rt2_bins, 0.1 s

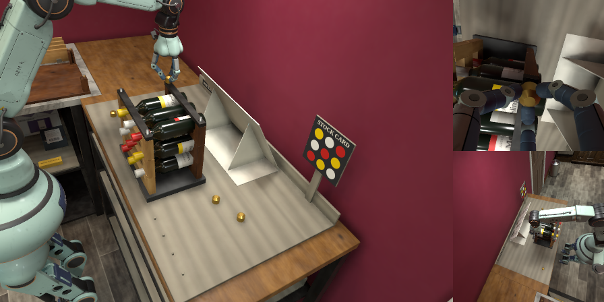R 521 113 304, 0 0 -100, 94 -34 0, 20, tips 0 -17 146, 17 9 145, -16 8 145. Base. Camera 120 -854 868, 44 62 -65, 86 -50 11

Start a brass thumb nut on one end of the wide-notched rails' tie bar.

0 128 128 128 128 128 87 247 128 128 128 129 128 129 128 128 128 128 128 128
